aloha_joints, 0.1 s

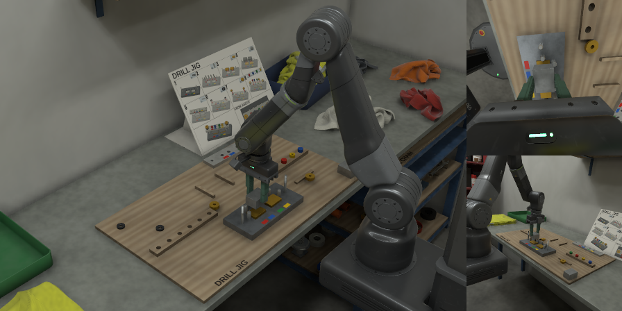R joints -17 35 108 0 37 -74, 446 48 102, 0 0 -100, 100 2 0, 40. Torso joints 481. Base. Camera -458 1136 1163, 56 -62 -55, -74 -68 0
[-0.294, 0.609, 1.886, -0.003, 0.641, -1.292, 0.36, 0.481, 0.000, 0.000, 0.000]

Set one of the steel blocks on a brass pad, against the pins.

[-0.296, 0.622, 1.894, -0.001, 0.624, -1.293, 0.27, 0.481, 0.000, 0.000, 0.000]
